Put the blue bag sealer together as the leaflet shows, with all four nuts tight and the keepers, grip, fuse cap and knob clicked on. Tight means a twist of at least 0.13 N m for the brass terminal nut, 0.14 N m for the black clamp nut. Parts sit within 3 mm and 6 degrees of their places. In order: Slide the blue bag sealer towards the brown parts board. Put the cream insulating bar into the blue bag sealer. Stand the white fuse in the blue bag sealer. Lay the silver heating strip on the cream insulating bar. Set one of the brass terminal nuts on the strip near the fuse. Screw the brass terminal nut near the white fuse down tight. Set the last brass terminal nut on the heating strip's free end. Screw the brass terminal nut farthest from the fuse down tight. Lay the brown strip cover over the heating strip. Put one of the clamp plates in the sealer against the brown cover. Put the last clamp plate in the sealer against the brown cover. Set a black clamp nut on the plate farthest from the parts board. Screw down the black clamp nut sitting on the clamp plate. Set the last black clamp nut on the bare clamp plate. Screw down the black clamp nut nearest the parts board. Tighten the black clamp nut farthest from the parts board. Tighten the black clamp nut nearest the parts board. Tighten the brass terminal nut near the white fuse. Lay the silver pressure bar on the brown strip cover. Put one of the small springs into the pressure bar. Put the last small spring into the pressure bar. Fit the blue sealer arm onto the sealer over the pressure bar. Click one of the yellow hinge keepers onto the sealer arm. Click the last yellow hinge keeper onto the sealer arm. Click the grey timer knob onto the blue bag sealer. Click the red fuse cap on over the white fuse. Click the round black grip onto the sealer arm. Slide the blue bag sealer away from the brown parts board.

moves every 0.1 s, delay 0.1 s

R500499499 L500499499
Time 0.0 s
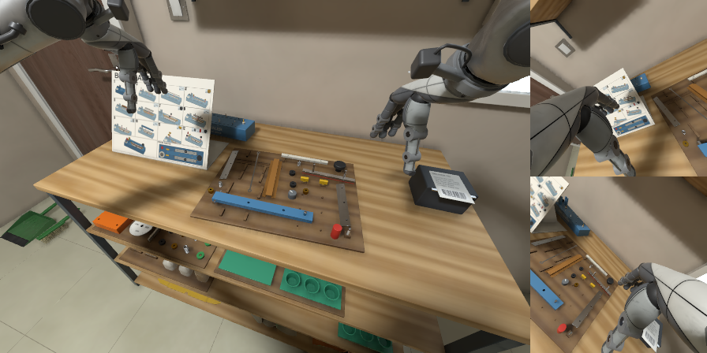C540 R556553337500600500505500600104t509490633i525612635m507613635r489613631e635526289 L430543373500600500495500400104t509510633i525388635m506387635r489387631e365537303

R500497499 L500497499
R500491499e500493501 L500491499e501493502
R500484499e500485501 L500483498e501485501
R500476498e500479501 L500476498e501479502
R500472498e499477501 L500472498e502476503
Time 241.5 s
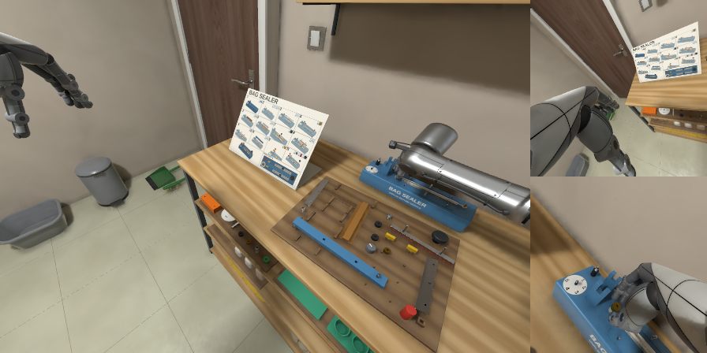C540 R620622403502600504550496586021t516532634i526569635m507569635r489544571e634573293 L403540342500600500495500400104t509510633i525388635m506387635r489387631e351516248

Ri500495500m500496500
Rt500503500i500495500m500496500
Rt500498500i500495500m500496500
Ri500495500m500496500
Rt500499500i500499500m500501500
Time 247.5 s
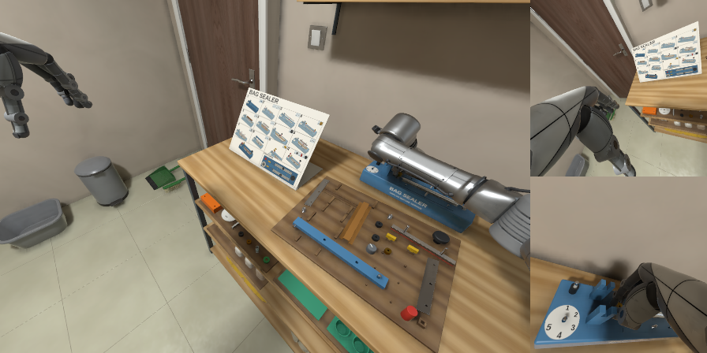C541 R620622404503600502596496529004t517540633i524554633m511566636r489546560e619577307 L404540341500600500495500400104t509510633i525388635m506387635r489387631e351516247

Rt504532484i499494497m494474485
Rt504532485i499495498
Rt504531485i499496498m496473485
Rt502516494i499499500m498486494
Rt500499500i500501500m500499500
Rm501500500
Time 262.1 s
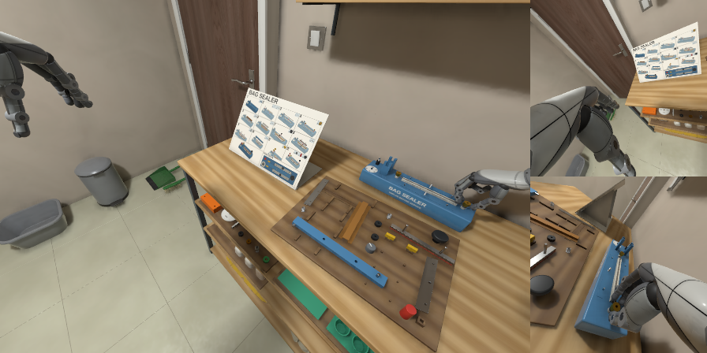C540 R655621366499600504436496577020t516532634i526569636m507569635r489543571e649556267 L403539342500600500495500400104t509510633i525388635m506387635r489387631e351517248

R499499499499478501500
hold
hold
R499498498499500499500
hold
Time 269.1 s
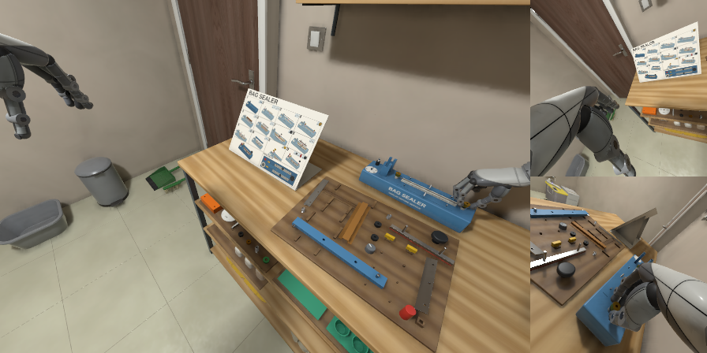C540 R655622366497600503418496557013t516534634i526564636m507564635r489544571e646560274 L403540342500600500495500400104t509510633i525388635m506387635r489387631e351517248

Ri500499499m500495500
Rt500501500i499498499m500499500
Rt500505499i499495499m500499499
Rt501508498i499494499m500497498r500500497
Rt500505499m500497499
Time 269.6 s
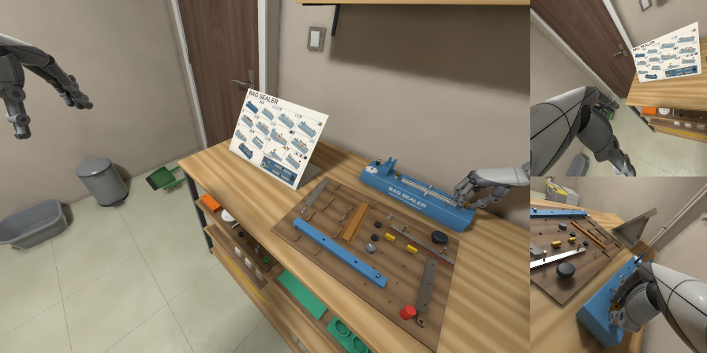C540 R655622366497600503418496557011t516534634i526561636m507561636r489544571e646560274 L403540342500600500495500400104t509510633i525388635m506387635r489387631e351517248

R500499498500504500500t500506499m500497499r500500497
R500499498500520500500t500507498i499494497m500497498r500500497
R500499498500534500500t500508498m500496498r500500497
R500499497501540500500t501509497i498493497r500500497
R499499498501539500500t500509498i498492498m500496498r500501497e507473472
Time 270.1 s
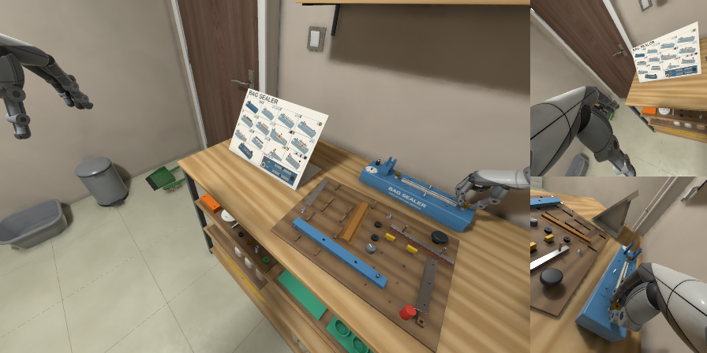C540 R655622366499600502446497584009t516536634i526561635m507561635r489544565e650554263 L403540342500600500495500400104t509510633i525388635m506387635r489387631e351517248

R499499498501539500500t500508498m499495498r500501497
R499499498501536500500t500508498
R499499498501534500500t500508497r500501498
R498499499501533500500t500508498
R498499499501537500500t500508498r500501499e501504497
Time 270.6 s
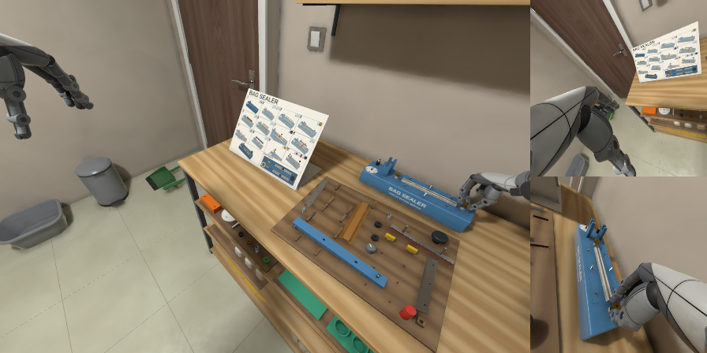C540 R655622366500600502502498600008t516536633i526560636m506560635r489545561e652545255 L403540342500600500495500400104t509510633i525388635m506387635r489387631e351517248

R498499499501542500500t500508498r499501499 Le499504504
R498499499501547499500t500508498
R498499500501553499500t500507498i498492497e496523525
R498499500501558499500t500507498
R498499500500560499500t500508498e486528549
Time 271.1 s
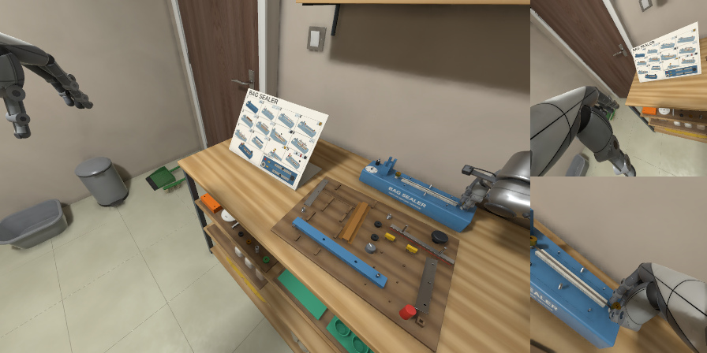C540 R655622366502600502575497566008t516536634i527560636m506560635r488546560e651551259 L403540342500600500495500400104t509510633i525388635m506387635r489387631e351517248

R498499500499560499500t500508497 Le499504504
R498499500499555499500t500508497
R498498500499547499500t500509497e477521547
R498498500498528499500t500509498
Rt500509498
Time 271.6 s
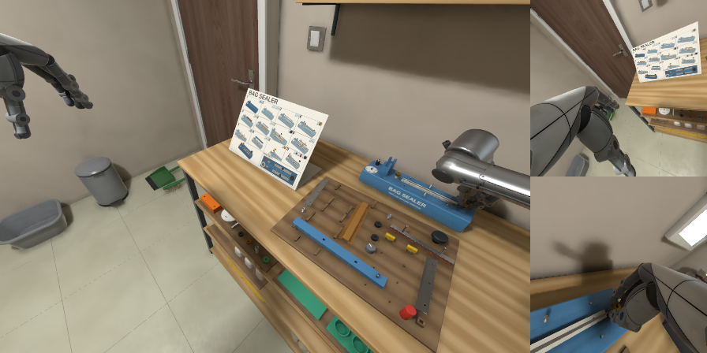C540 R655622366503600500598497479008t516536633i526559636m506560635r488546560e643564281 L403540342500600500495500400104t509510633i525388635m506387635r489387631e351517248

R498498499500502500500t499508498
Rt499508498
Rt499508498
Rt499506498i498495498m500497498
R498499500500499500500t500502499i499498499m500499499
R498499500500498500500t500499500i501500500m500499500
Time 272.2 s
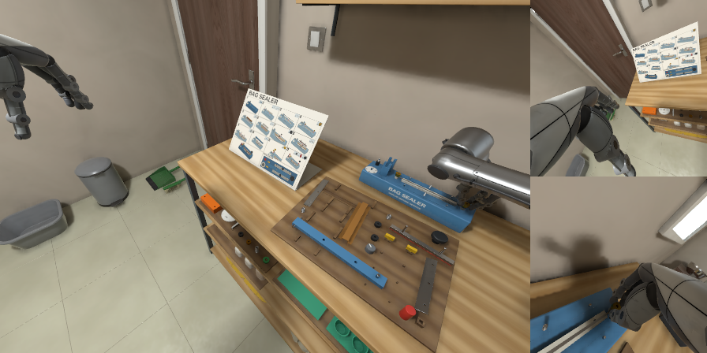C540 R655622366504600499597496475008t516536634i526560636m506561635r488546560e641565284 L403540342500600500495500400104t509510633i525388635m506387635r489387631e351517248

R499499499500497500500i501500500m499500500
R499499499500493500500t500499500i500501500m500501500
R499499499500480500500t500498500
R500499499500466500500t499497500i499503500m500503500
R500499498501453500500t499496500i500506499m501507499r500499503e519479460
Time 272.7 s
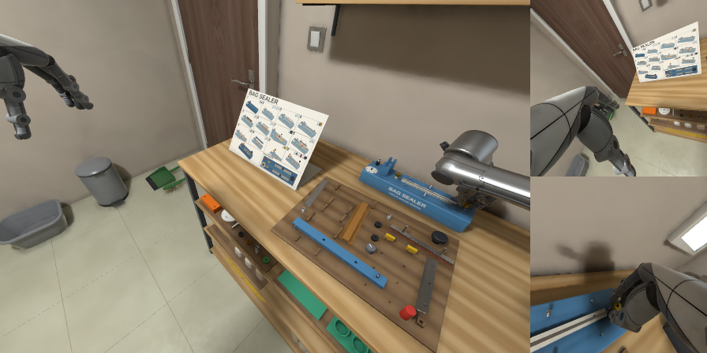C540 R655622366504600499600496503014t516533634i527563636m506564636r488546560e645562277 L403540342500600500495500400104t509510633i525388635m506387635r489387631e351517248

R500499498501446501500i499508499m501507499r500499506
R500498497500442501500t500499501i499505500m501504500r501499506
R500498498501441501500t500501500r501499506
R500499498501442501500m500499500r500499505
R500499498501444501500t500501500i500499500r500499504e502475482
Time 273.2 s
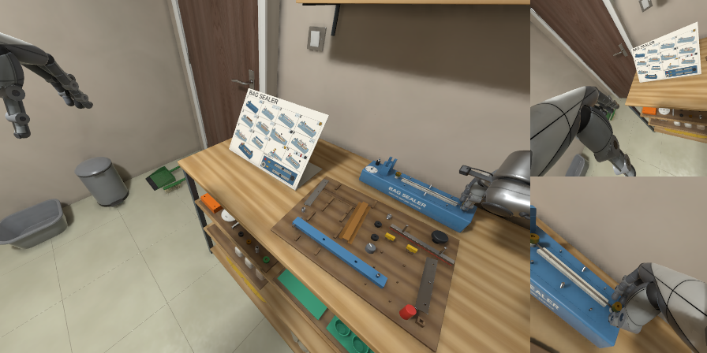C540 R654622366503600501550497586022t515532634i526570636m507570635r489544569e651549257 L403540342500600500495500400104t509510633i525388635m506387635r489387631e351517248

R502498499502452502500
R503496499502462502500
R502497499501467501500
R501497499501467500500
R499498500501465500500e500523514
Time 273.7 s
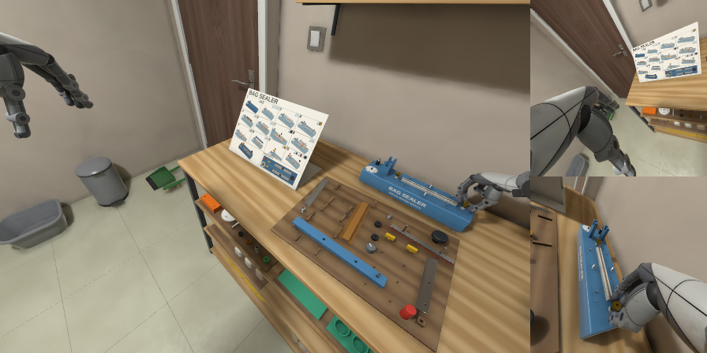C540 R655622366500600503486497599021t515532634i526569636m507569635r489544571e651543256 L403540342500600500495500400104t509510633i525388635m506387635r489387631e351517248

R499498500500463501500e498536517
R500500498499461501500
R500499500499458501500
R500499500499461500500
R499499499499476500500
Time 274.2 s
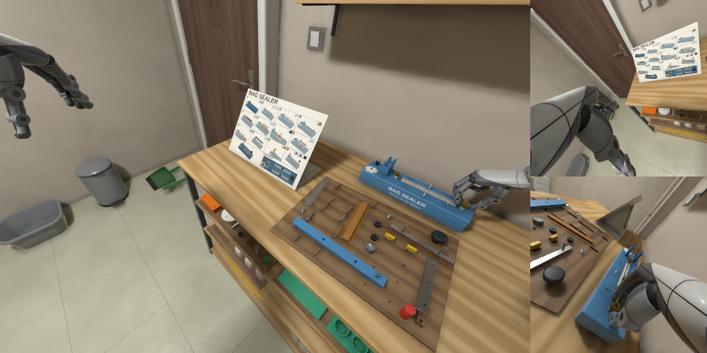C540 R655622366497600504426495568021t515532634i526569636m507569635r489544571e649557267 L403540342500600500495500400104t509510633i525388635m506387635r489387631e350517248

R499499498
R499499497499499500500
hold
R500499499
hold
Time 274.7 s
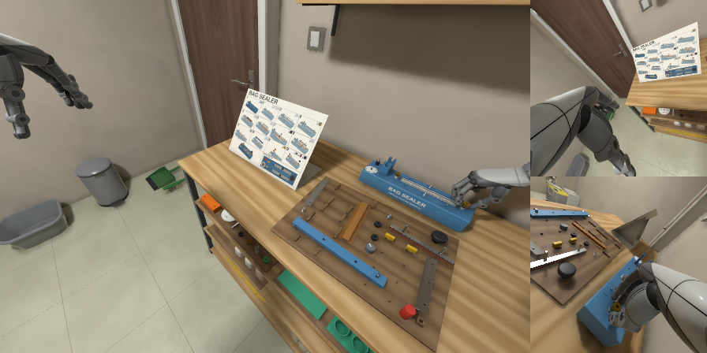C540 R655622366497600503418496557021t515532634i526569636m507569635r489544571e646560274 L403540342500600500495500400104t509510633i525388635m506387635r489387631e351517248

hold
Rt500502500i500497500m500498500
Rt501505500i500494500m500495500
Ri500494500
Rt500502500i500494500m500495500
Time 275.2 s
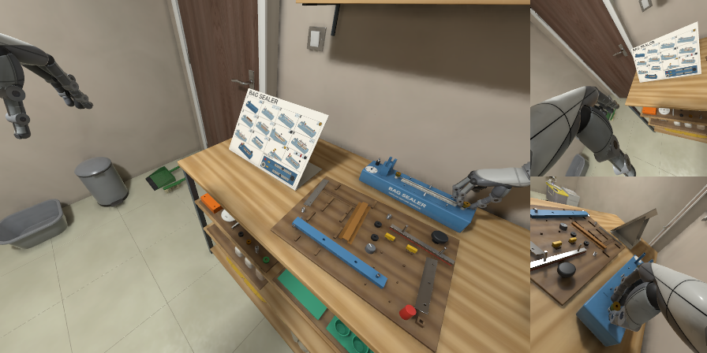C540 R655622366497600503418496557015t516534634i526565636m507566635r489544571e646561274 L403540342500600500495500400104t509510633i525388635m506387635r489387631e351517248

Rt500499500i500494500m500495500
Ri499499499m500495500
Rt500502500i499496499m500499500
Rt501508498i499495498m500499499r500500499
Rt501511497i499493498m500498498r500500497
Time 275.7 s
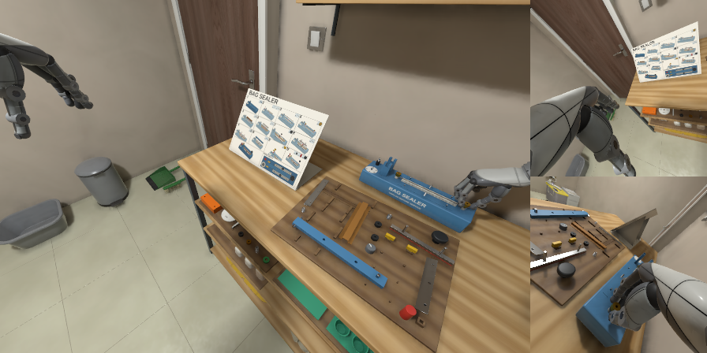C540 R655622366497600503418496557011t516534635i526562636m507562636r489544571e646561274 L403540342500600500495500400104t509510633i525388635m506387635r489387631e351517248

Rt501510497m500497498
R499499499500505500500t501509497r500500497
R499499499500520500500t501509498r500500497
R500499498500534500500t501509498r500500497
R500498498500539500500t501510498r500500497e511474465 Le499503504
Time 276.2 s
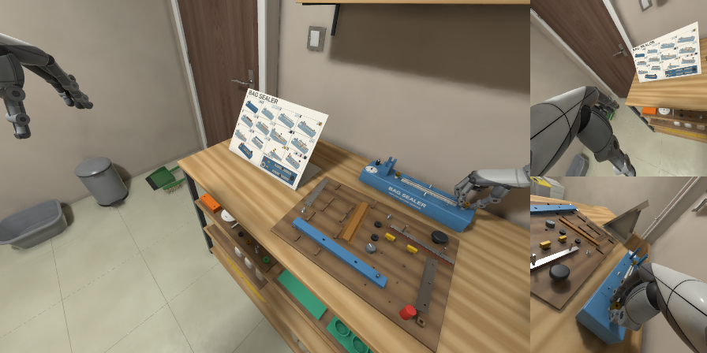C540 R655622366498600502430497571009t516536634i526561636m507561635r489544566e648559270 L403540342500600500495500400104t509510633i525388635m506387635r489387631e351517248

R499499499501539500500t501510497i498493498m500497499r500501497
R499499499501539499500t501511497i498492497m500495498r500501497
R499499499501536499500t501511497r500501497
R499499499502534500500t500511497r500501498e501487490
R499499499502533500500t501511496r500501499
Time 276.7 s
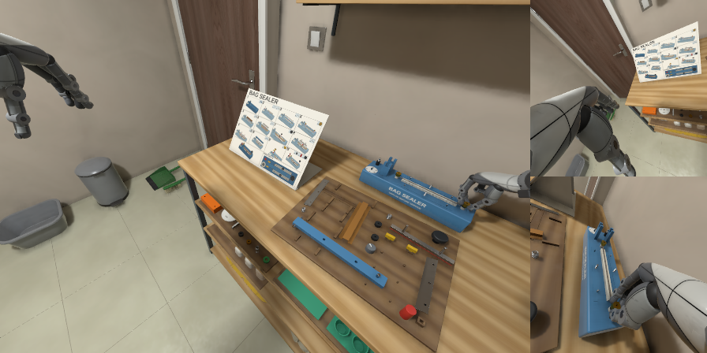C540 R655622366500600503496497600008t516536634i526561636m507561635r489545561e652545255 L403540342500600500495500400104t509510633i525388635m506387635r489387631e351517249

R498499499501536500500t501511497i498493498r500501499
R498499500501542500500t500511497
R498499500501547499500t500510497
R499499500500553499500t500510497e496521526
R499499501500557499500t500511497
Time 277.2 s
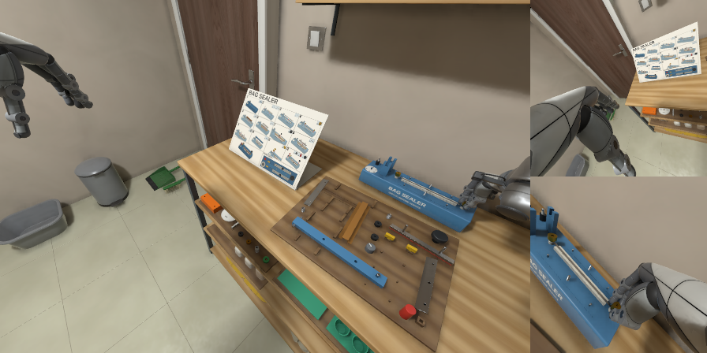C540 R655622366502600503560496580008t516537634i526560636m507562635r489546560e652549256 L403540342500600500495500400104t509510633i525388635m506387635r489387631e350517249

R499499501499560499500t500511497
R499499501499559499500t500511497
R499499500499555499500t501512496e478524552
R499498500498547499500t501512496i499495498
R498498500498529499500t501512496
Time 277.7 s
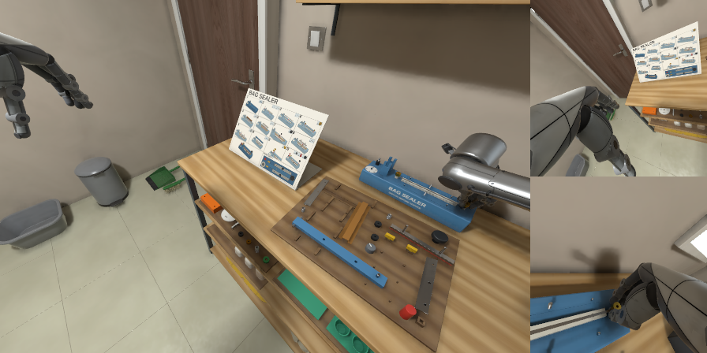C540 R655621366503600501600497492008t516536634i526559636m507561635r489546560e645561277 L403540342500600500495500400104t509510633i525388635m506387635r489387631e351517248

Rt500512496
Rt500511497
Rt500511497
Rt500508498i498496499m499496499
Rt500503499i499498499m500499499
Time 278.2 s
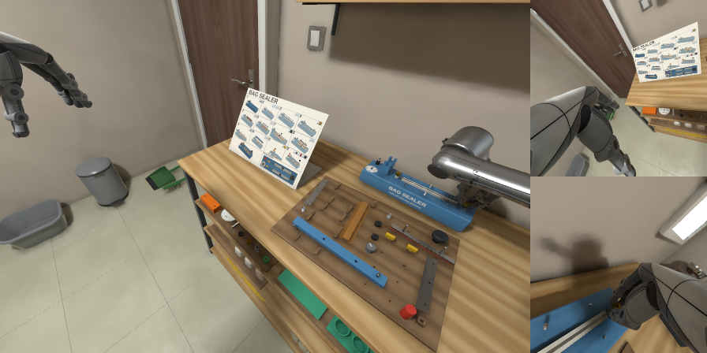C540 R655621366504600499597496475008t516537634i527560636m507562635r489546560e641564284 L403539342500600500495500400104t509510633i525388635m506387635r489387631e350517248

R499499499500498500500t500499500i500500499m501500500
R500499499500496500500i501500500m501500500
R500499499500493500500t500499500i500501500m500501500
R500499499500481500500t500499500
R500499499500466500500t500497500i500503500m500503500
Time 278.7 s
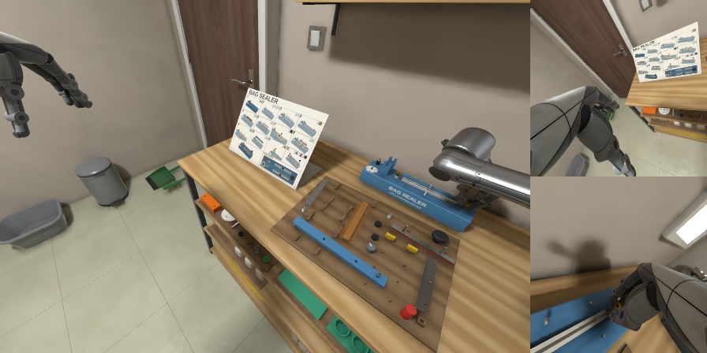C540 R655621366504600499599496484012t516535634i527562636m507564636r489546560e642564283 L403539342500600500495500400104t509510633i525388635m506387635r489387631e351517248

R500499498500453501500t499495500i500506500m500505499r500499503e518480461
R500499498500445501500i499507500r500498506 Le500499502
R500498497501442501500t500499500r500497507e515472453
R499500497501442501500t500501500r500499506
R500498498501442501500m500500501r500500505
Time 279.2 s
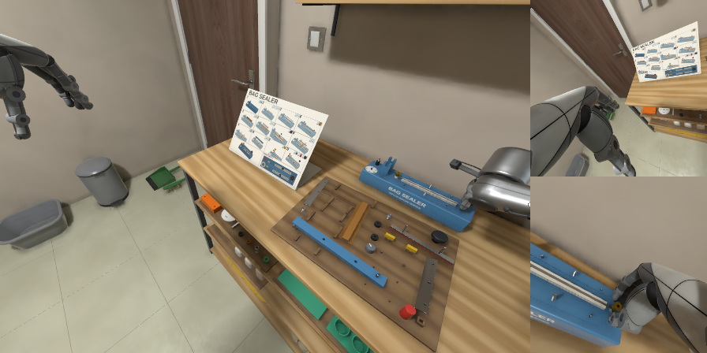C540 R655622366504600501574497567022t515531634i526569636m507570635r489543567e650555264 L403540342500600500495500400104t509510633i525388635m506387635r489387631e351517248

R500499498501443501500t500501500e502474481
R502497498502452501500r500500502
R503496499502462501500
R502498499501467501500
R501498500501467501500
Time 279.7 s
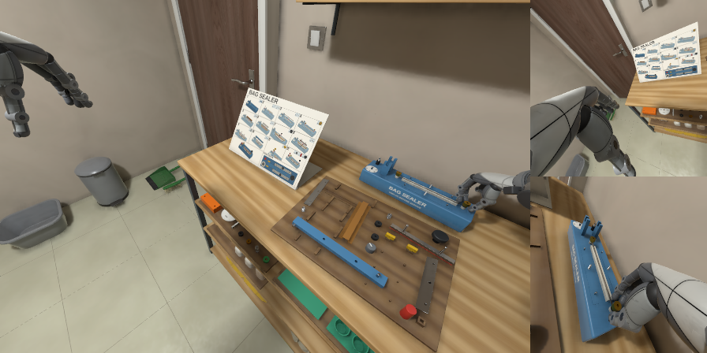C540 R655622366501600503492497600021t515532634i526570636m507570636r489544571e651543256 L403539342500600500495500400104t509510633i525388635m506387635r489387631e351517249

R500498501500465501500e499523515
R498498500500463501500i500498499e499537518
R499499498500461501500
R500499498500458500500
R499499499499461500500
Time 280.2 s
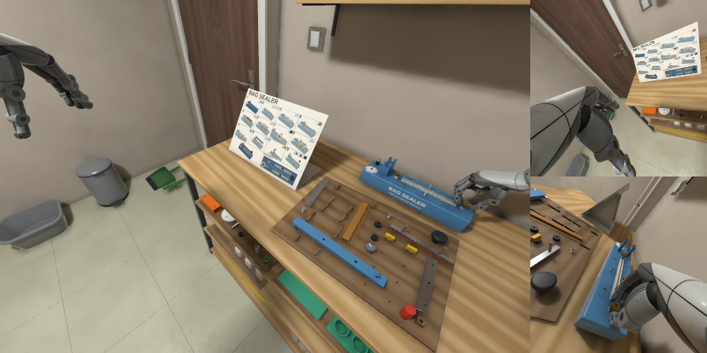C540 R655622366498600504438495578021t515532634i526569635m507570636r489544571e650554263 L403540342500600500495500400104t509510633i525388635m506387635r489387631e350517248

R498499499499476500500
hold
R500498498
R500499498499500500500
hold
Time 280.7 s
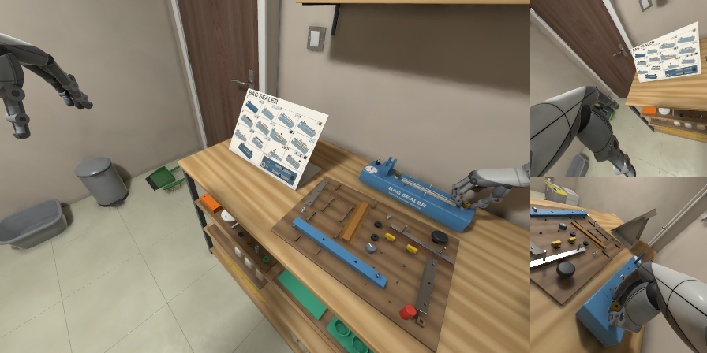C540 R655622366497600504418495557021t515532634i526569635m507570636r489544571e646561274 L403540342500600500495500400104t509510633i525388635m506387635r489387631e351517248

hold
hold
Rm500498500
Rt501504500i500497500m500495499
Rt501505500i500496500m500494499
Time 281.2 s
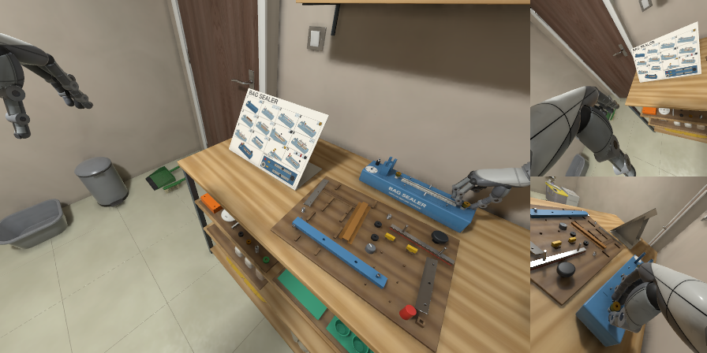C540 R655622366497600503418496557020t516532634i526569635m507568636r489544571e646561274 L403540342500600500495500400104t509510633i525388635m506387635r489387631e351517248

Ri500496500m500495500
Rt500499500i500496500m500496500
Ri500496500m500495500
Ri500495500m499500500
Rt501504499i499500500m500499499
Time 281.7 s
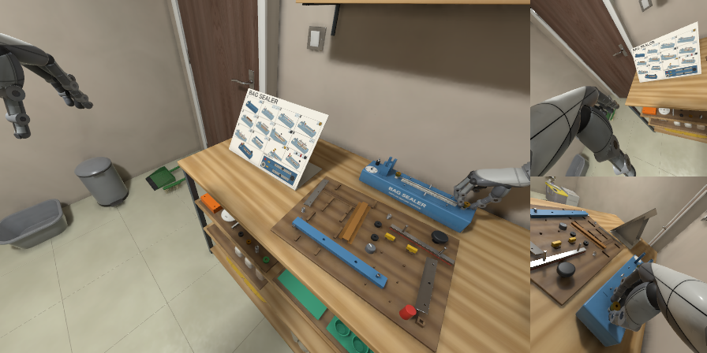C540 R655622366497600503418496557013t516533635i526562636m507562635r489544571e646561274 L403540342500600500495500400104t509510633i525388635m506387635r489387631e351517248

Rt501510498i499499499m500498499r500500498
Rt501508498r500500497
Rr500500497
R499498499500512500500t500507498i500497499m499496498r500500497
R499498499500528500500t500507498i500496499r500500497
R499498498500538500500t501509498r500500497
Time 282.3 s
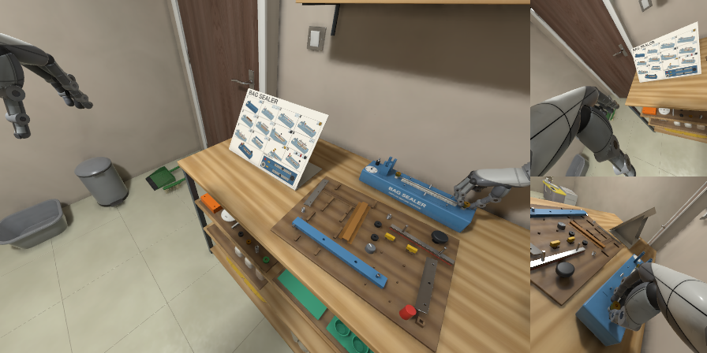C540 R655622366497600503425496566010t516536634i526563635m506560635r489544567e648558268 L403540342500600500495500400104t509510633i525388635m506387635r489387631e351517248

R498498498500540499500t501510497i499495498r500501497e509471468
R498499498501539499500t500510497i498494498m500498499r500501497
R498499499501538500500t500510497r500501497
R498498499501536500500t500510497
R497498500502534500500t500510497r500501498e501492491
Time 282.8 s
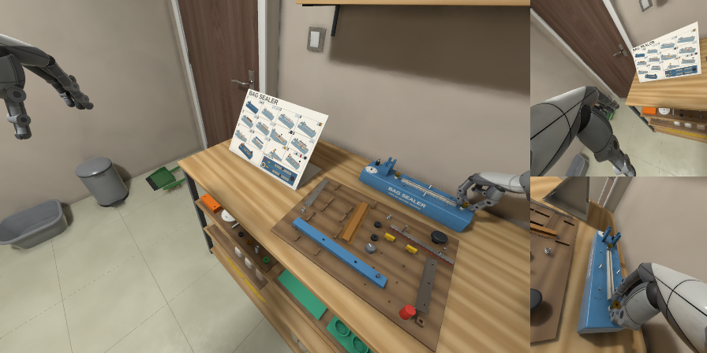C540 R656622366500600502478498598009t516537634i526563635m506560634r489545562e651548257 L403540342500600500495500400104t509510633i525388635m506387635r489387631e351517248

R497499500502535500500t500510497
R497499500501541500500t500510497r500501499
R497499500501547499500t500510497
R498499501501552499500t500509497m500497499e497520521
R498498501501557499500t500509497
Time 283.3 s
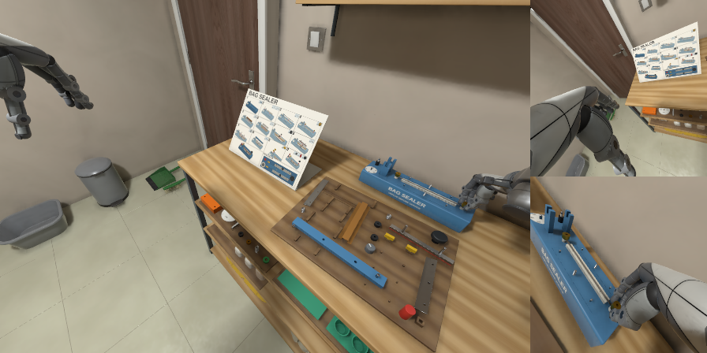C540 R655622366501600502547497588008t516537634i525563635m506561634r489546560e652549256 L403540342500600500495500400104t509510633i525388635m506387635r489387631e350517248

R499498502500560499500t499509497
R499498502499560499500t499510497e482529553
R499498501499556499500t499510497
R498498501499550499500t499511497
R498498500499535499500t499510497i500496499
